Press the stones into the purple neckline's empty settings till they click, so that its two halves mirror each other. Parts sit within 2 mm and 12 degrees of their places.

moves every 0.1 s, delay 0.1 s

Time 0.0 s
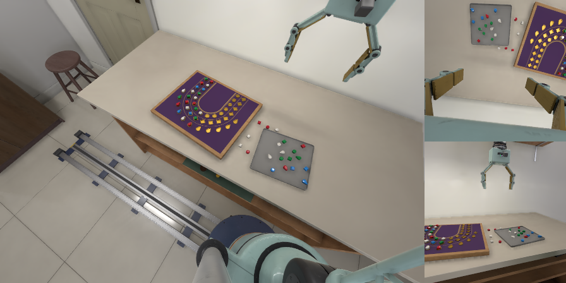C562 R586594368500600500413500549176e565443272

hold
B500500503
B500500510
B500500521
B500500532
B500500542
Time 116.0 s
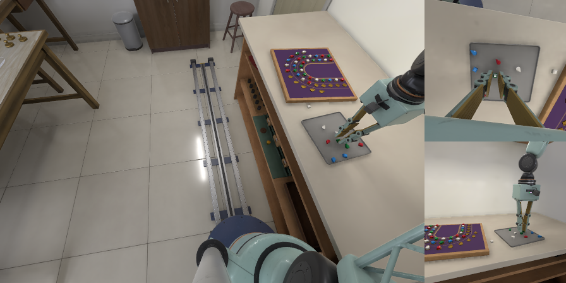C562 R633645333500600500483500599018e601457287

R507495501
R514490502
R522484504
R526481505
R525482504
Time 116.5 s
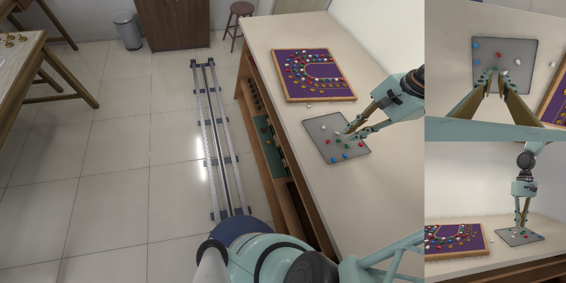C562 R642638335500600500483500599018e602455283

R521486503
R515490503
R510493501
hold
R502499501
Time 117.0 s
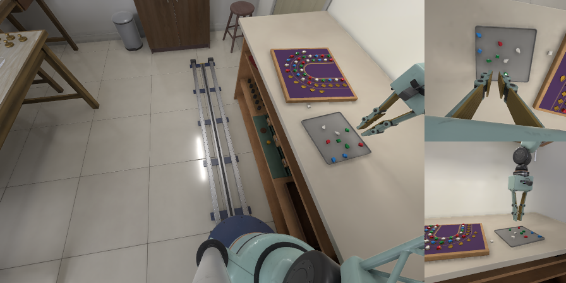C562 R648634336500600500483500599019e604455281

hold
R500500500
hold
hold
R491503499
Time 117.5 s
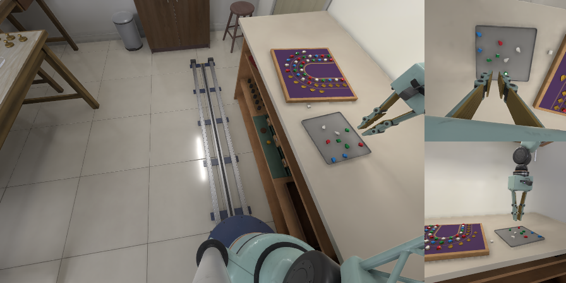C562 R648634336500600500483500599018e604455281

R482507497500501500500
R473511496
R469515494500501500500
R472518495
R481518497
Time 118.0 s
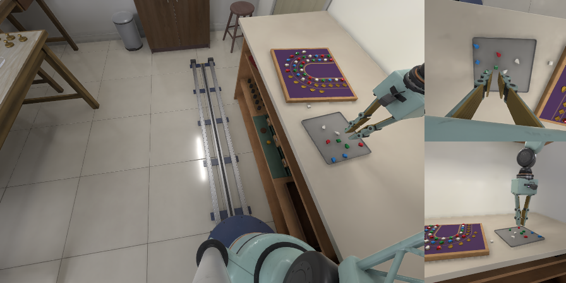C562 R635640333501600500485500599019e600455284

R491515498
R496510499500501501500
R499505499
R500502500
hold
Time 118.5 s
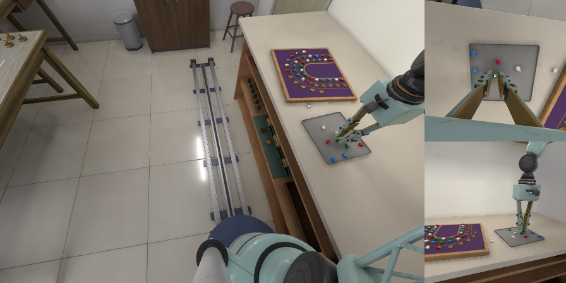C562 R633645333500600500485500599018e601457287

hold
R500504500500494500500
R500509501500490500500
R500511501500493500500
R500508500
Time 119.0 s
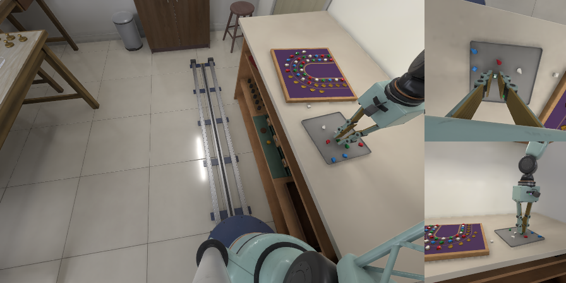C562 R633649333500600500476500597018e602458289

hold
R500501500
hold
R500500500500500500482
hold
hold
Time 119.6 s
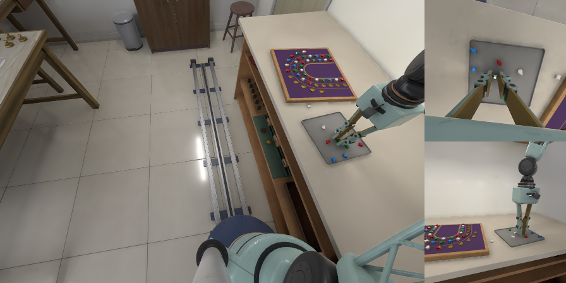C562 R633649333500600500476500597013e603459290

hold
hold
hold
hold
hold
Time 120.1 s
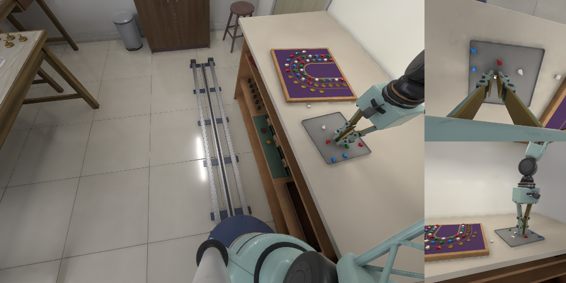C562 R633649333500600500476500597011e603459290

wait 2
R500494500
R500488502500499500500
R500483509500497500500
R500483520500495500500
R499484532500492500500
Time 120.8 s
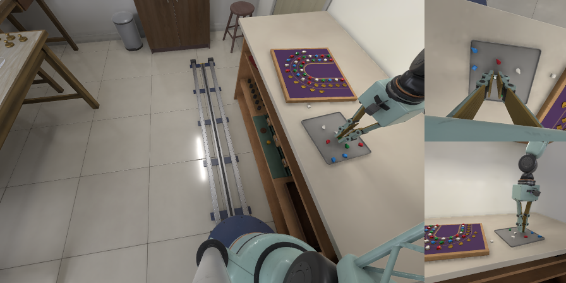C562 R633644336501600500473500596011e599456287

R498486542500490500500
R498489548500490500500
R498491551501490501500
R498495553502490501500
R498499554502490500500
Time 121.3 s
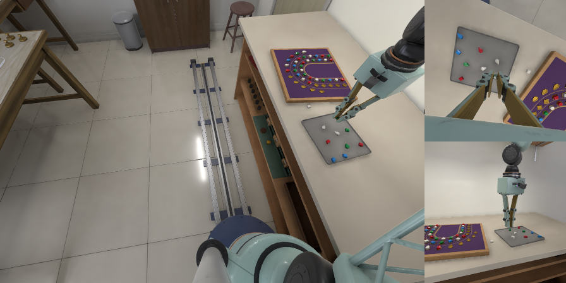C562 R632637362500600499455501589011e596461298

R498501553502489500500
R498501553502489500500
R498500552502490500500
R498501553502490500500
R499501550502490500500
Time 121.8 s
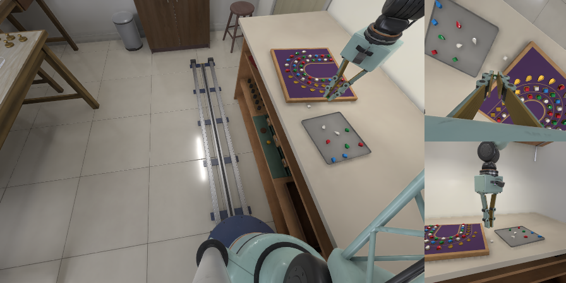C562 R631637390500600498439502579011e596471313

R498502546503490500500
R499504537503491500500
R499508529502492500500
R499509520502494500500
R500506512
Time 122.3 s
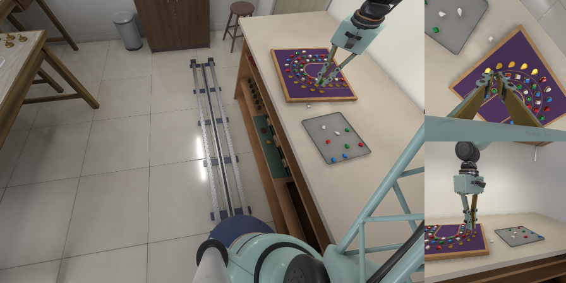C562 R630639407500600499428501569011e596480324

R500504504502499500500
R500504501
hold
hold
hold
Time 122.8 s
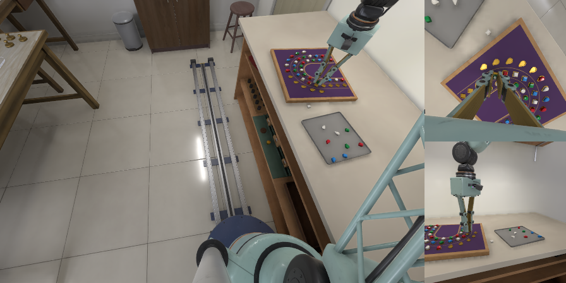C562 R630641410500600501427500568011e596481325

R501505499
R501509499
R500509500
R500505500
R500504500
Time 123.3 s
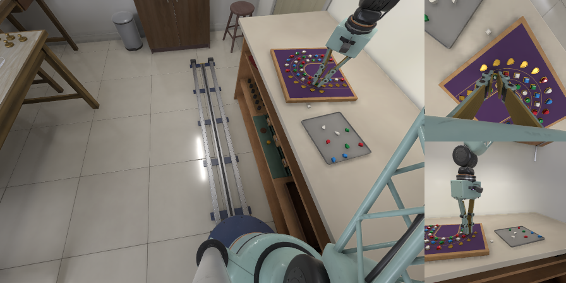C562 R630644409500600500427500568011e597482326

R500504500
R500505500
R500509500
R500512500
R500516500
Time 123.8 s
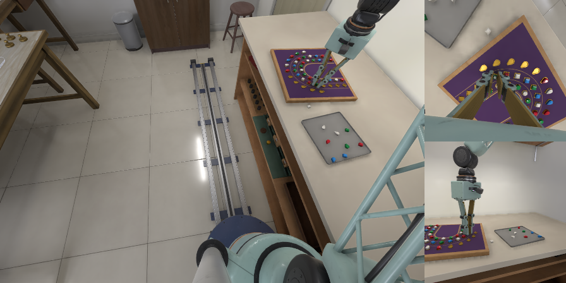C562 R630645410500600501427499568011e597483327

R500519500
R500521500
R500522500
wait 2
R500511500
R500502500499500500510
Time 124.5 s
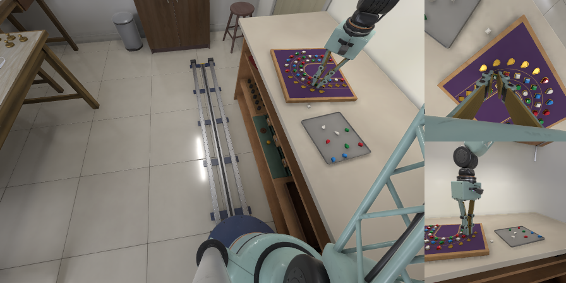C562 R630645410500600501427500568011e597483326

R500500500499500500507
hold
hold
R500498500
R500493500
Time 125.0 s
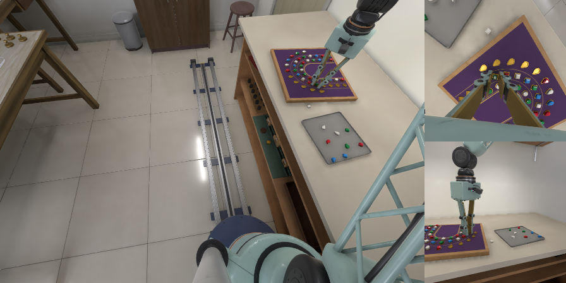C562 R630645409500600500427500568018e596483326

R499488498500498500500
R496487491500491500500
R491490481500482500503
R486494469500473500500
R482498460500467500500
